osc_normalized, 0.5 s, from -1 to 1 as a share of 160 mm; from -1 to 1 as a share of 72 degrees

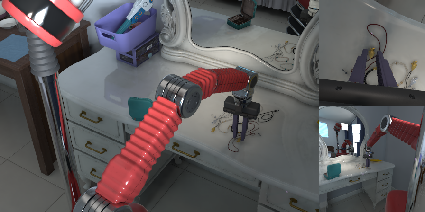R 586 441 808, 0 0 -100, -78 62 0, 21. Camera 43 -837 2037, 14 77 -62, 98 -20 -4

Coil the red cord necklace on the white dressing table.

[0.004, 0.001, -0.033, 0.000, 0.000, 0.000, 0.67]
